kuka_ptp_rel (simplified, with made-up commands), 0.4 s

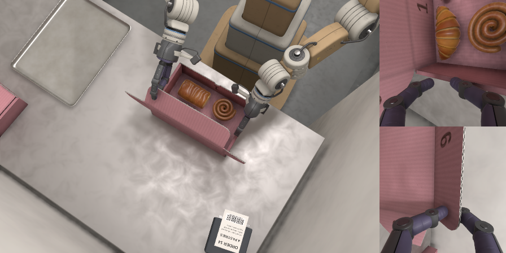R joints 34 14 -44 88 11 -51 38, 618 -139 290, 89 13 -43, 44 -4 90, 0, tips 0 0 140, 0 11 146. L joints 31 -2 -33 62 0 -60 31, 549 106 105, 53 -6 -85, -84 4 -53, 23, tips 0 19 145, 0 -21 146. Torso joints 708. Base. Camera 860 101 1360, -19 -11 -98, -47 88 -1

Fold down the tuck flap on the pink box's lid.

R: PTP_REL {A1 -4.02, A2 -1.83, A3 -9.37, A4 -13.38, A5 17.69, A6 25.14, A7 -3.71}
R: SET_thumb({thumb_x 0.0, thumb_y 3.3, thumb_z -2.9})
R: SET_index({index_x 0.0, index_y 2.2, index_z 1.9})
L: PTP_REL {A1 -0.03, A2 0.01, A3 -0.02, A4 -0.03, A5 0.02, A6 0.05, A7 0.00}
L: GRIP(34.4)
L: SET_thumb({thumb_x 0.0, thumb_y 1.4, thumb_z 0.2})
